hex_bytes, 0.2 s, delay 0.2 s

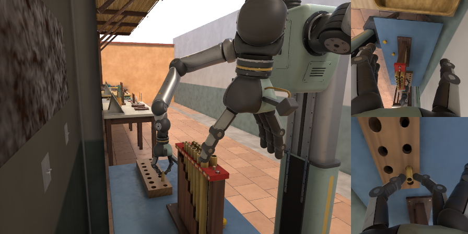R -60 479 1039, 0 100 -1, 95 0 30, 13, tips 0 -16 145, 23 102 129, 0 14 146, -23 103 129. L 127 151 426, -4 99 16, -95 1 -30, 126, tips 0 76 145, 23 -74 147, 0 -74 147, -23 -74 147. Base. Camera 567, 0 20 98, 100 0 0

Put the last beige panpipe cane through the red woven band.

8027FF751800800800FFF8008237FC8007E48188007F18008007D4828800800800800800800000800800800800800800800800800800800800800800800
